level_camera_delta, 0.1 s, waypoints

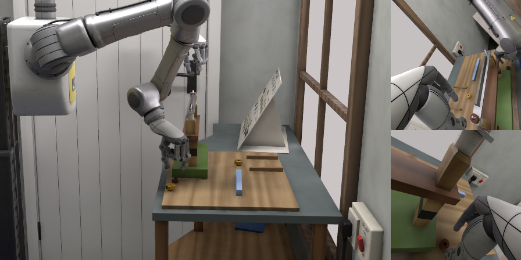R -55 541 1694, 0 100 0, 86 0 -51, 22, tips 14 24 134, 16 77 135, 7 47 80, -11 44 72. L -4 291 2002, 2 100 2, -65 0 76, 20, tips 14 -26 134, 16 -76 135, 7 -47 80, -11 -43 71. Camera 609, 0 25 97, 100 -1 0

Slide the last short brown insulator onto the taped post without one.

R500518500500500500501t500499500i499500500m501500500r500500500 L500500500500501500501t500499500i500500500m500501499r500500499
